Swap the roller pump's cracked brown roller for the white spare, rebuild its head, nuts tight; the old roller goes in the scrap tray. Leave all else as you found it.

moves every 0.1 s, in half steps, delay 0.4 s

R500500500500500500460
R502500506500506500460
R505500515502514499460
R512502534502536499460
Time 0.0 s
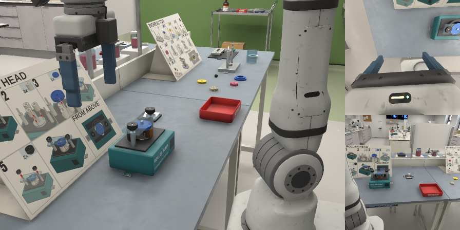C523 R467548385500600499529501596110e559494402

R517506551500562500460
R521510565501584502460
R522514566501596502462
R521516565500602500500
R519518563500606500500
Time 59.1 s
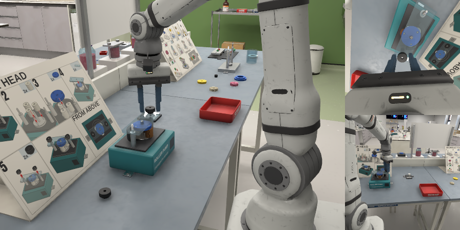C523 R483591469500600500400500495034e547495413

R500500500500622500500
R500500500500622500500
R500500500500622500500
R500500500500622500500
R502500499500622500500
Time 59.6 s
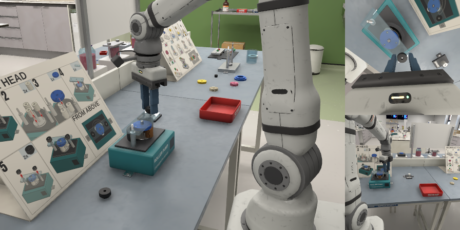C523 R483591469500600500452500588034e547495413

R502498499500624500500
R500498500500624500500
R498500501500622500500
R500500500500622500500
R500500500500624500500
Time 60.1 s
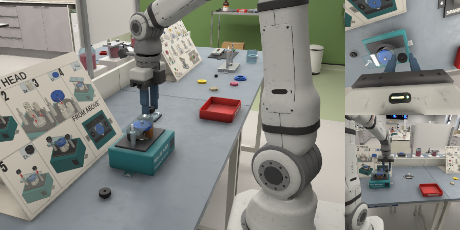C523 R483591469500600500558500582034e547495413

R500500500500624500500
R500500500500622500500
R502500499500622500500
R502500499502624499500
R500500500502624499500
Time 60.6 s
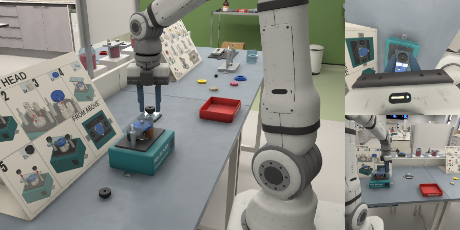C523 R483591469500600500599500483034e547495413

R498498501501622502500
R500498500501622502500
R502500499500622500500
R500500500500596500466
R500500500500548500500
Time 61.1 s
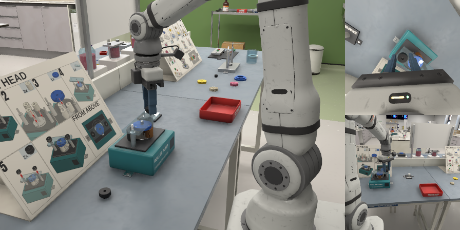C523 R483591469500600500517500401034e547495413

R500500500502514499500
hold
hold
hold
R500500500500472500500
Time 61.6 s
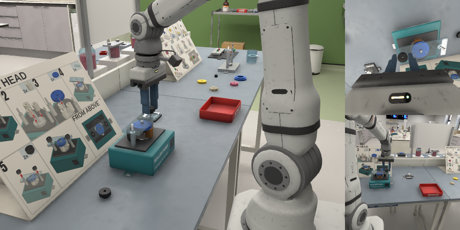C523 R483591469500600500452499412028e547495413

R500500500500424500500
R500500500500390500500
R501500502500380500500
R501500502500378500500
R501500502499376498500
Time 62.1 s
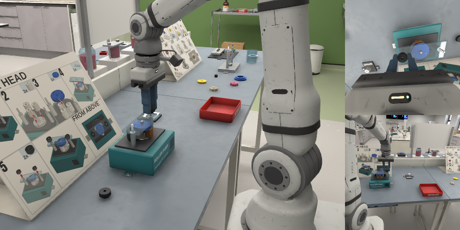C523 R483591469500600500465500406026e547495413

R501500502499376498500
R501500502499378498500
R501500502499378498500
R501500502499376498500
R501500502499376498500
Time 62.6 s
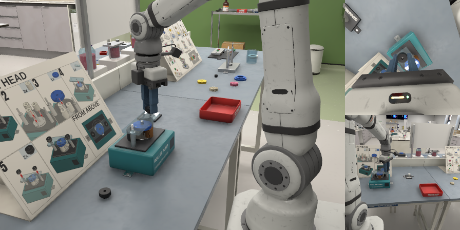C523 R483591469500600500568500427026e547495413

R501500502499378498500
R499500503499378498500
R499500503499378498500
R499500503499376498500
R499500503500376500500
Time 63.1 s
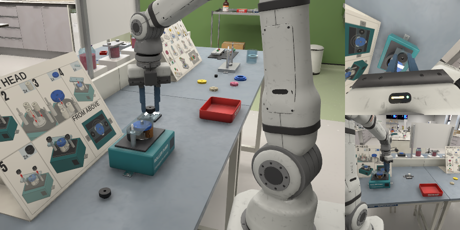C523 R483591469499600500596501529026e547495412

R499500503500378500500
R499500503502378499500
R498500501500376500500
R498500501500376500500
R498500501500378500500
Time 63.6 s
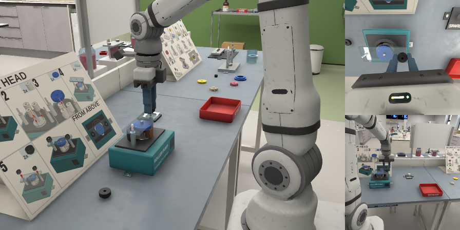C523 R484591469500600499504501600026e547495413

R498500501500378500500
R498500501500376500500
R498500501500376500500
R500500500500376500500
R500500500500378500500
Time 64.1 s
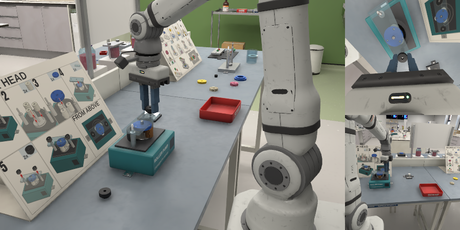C523 R484591469500600500418500557026e547495413

R500500500500404500500
R500500500500452500500
hold
hold
hold
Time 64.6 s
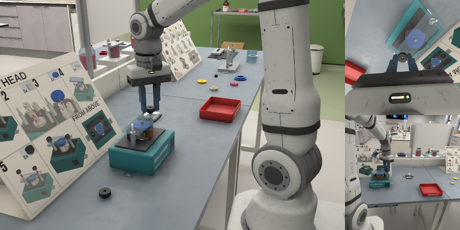C523 R483591469500600500412500452026e547495412

hold
hold
R501502502
hold
hold
R501502502500500500510
R501502502500500500508
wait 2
R500500500500526500500
R500500500500574500500
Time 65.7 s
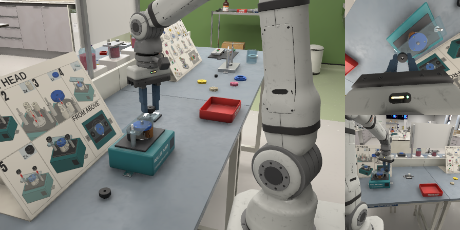C523 R483591469500600500418500442026e547495413

R500498500500610500500
R499498498500620500500
R500500500500622500500
R500500500500624500500
R500500500500624500500
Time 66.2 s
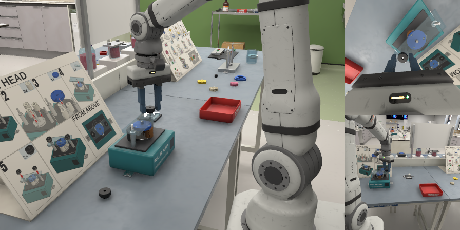C523 R484591469500600500407500463034e547495413

R500500500500622500500
R500500500500622500500
R500500500500622500500
R500500500500622500500
R500500500500624500500
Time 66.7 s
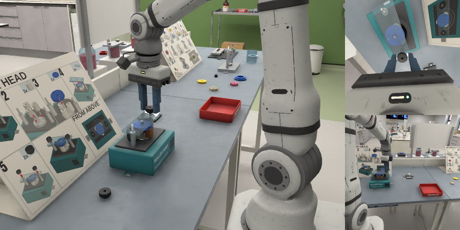C523 R483591469500600500426500567034e547495413

R500500500500624500500
R500498500500622500500
R500498500500622500500
R500500500500624500500
R500500500500624500500
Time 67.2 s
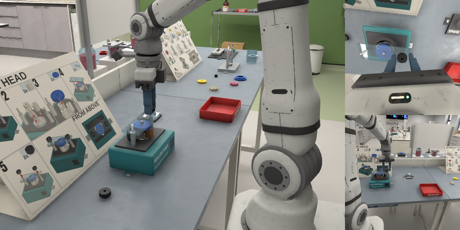C523 R483591469500600500528500596034e547495413

R500500500500622500500
R500500500500622500500
R500500500500622500500
R500500500502622499500
R500500500502624499500
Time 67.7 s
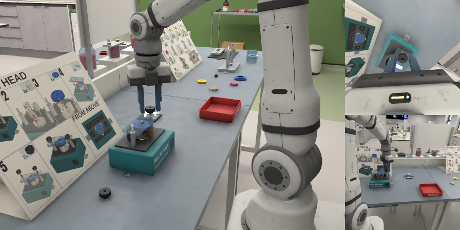C523 R483591469500600500600500505034e547495413

R500500500500624500500
R500500500501622502500
R500500500501622502500
R501500497500624500500
R500500500500596500466
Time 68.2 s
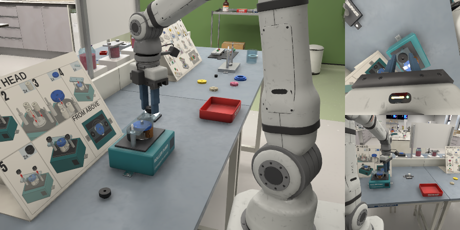C523 R483591469500600500548500412034e547495413

R500500500502548499500
R500498500
hold
R501498502500476500500
R501498502500434500500
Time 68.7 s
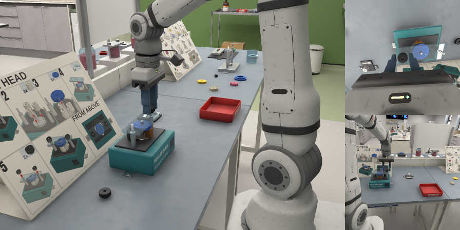C523 R483591469500600500454500411028e547495413

R501498502500404500500
R501496502500392500500
R501496502500390500500
R501496502500390500500
R501496502499390498500
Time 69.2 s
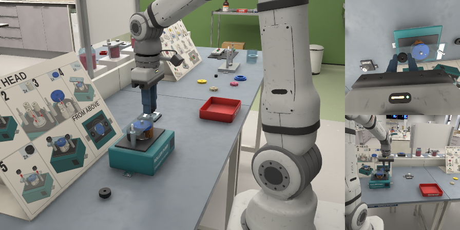C523 R483591469500600500472500404026e547495413

R501494502499390498500
R501494502500390500500
R501494502500390500500
R501494502499390498500
R499492503499390498500
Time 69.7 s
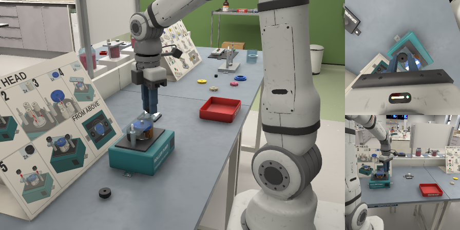C523 R483591468500600500571500430026e547495413

R499494503500414500500
R501498502500456500500
R501500502
hold
hold
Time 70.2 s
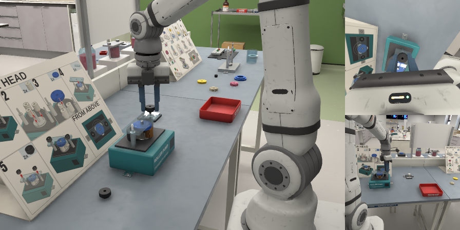C523 R483590468500600500598500520026e547495413

R499490503
R501478502
R507464508501504502500
R519460517501506502500
R538474533500512500500
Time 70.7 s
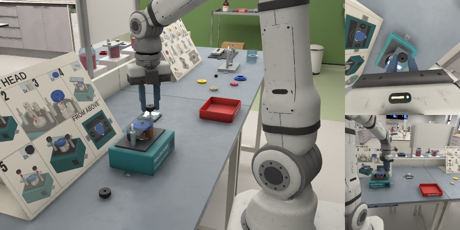C523 R483590469500600500595500530026e547495412

R554498549499516498500
R559536551499520498500
R552568545500524500500
R539592532502526499500
R528600524502526499500
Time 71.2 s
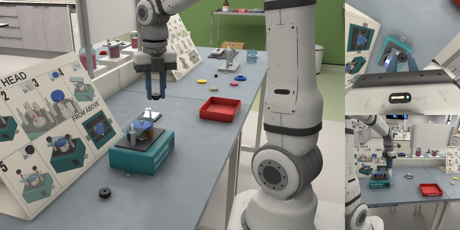C523 R489583474499600500597501524026e550494411

R516602513502522499500
R509598507500520500500
R505580502500514500500
R503560501500508500500
R500536500
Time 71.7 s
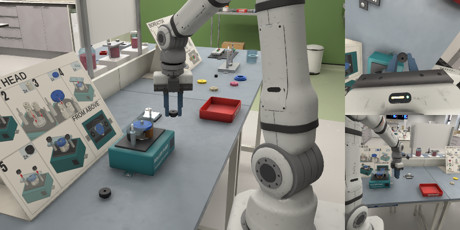C523 R500606484500600500600500501026e546496421

R500520500
R499508498
hold
hold
hold
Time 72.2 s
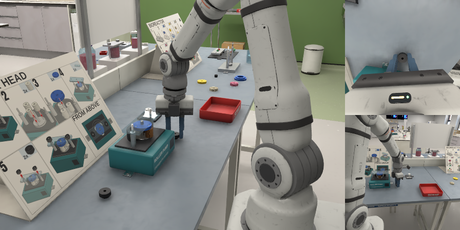C523 R501620484500600500600500494026e541499428

R500500500500500500517
hold
hold
hold
hold
hold
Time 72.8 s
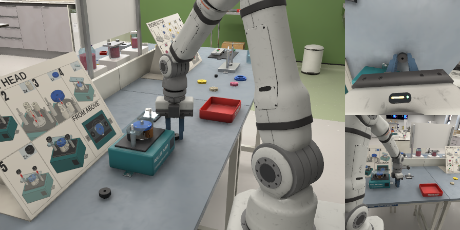C523 R501621484500600500600500494029e540499429

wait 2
R500490500
R500476500500502500522
R500452500500504500500
R499432498500506500500
R495412493500510500500
R489400487500514500500
